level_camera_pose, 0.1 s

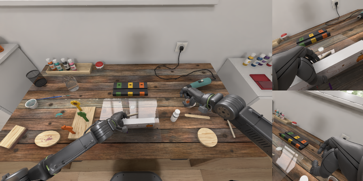R 222 493 331, -41 90 15, -17 -24 95, 11, tips 14 23 91, 14 56 91, 5 37 63, -9 33 55, -18 33 50. L -59 624 272, 39 92 4, 6 2 -100, 46, tips 13 -11 104, 18 -69 105, 4 -71 105, -10 -70 102, -22 -69 93. Base. Head 0 52. Camera 1439, 0 79 62, 100 0 0
R555623333459590515483476595011t500500500i500500500m500500500r500500500l500500500 L485656318539592504506502400046t500500500i500500500m500500500r500500500l500500500 B500500500 E500500

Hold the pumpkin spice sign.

R555623333459590515483476595012t500499500i500499500 L486658318539592505506503400047t500502500m500502500r500501500l499498498
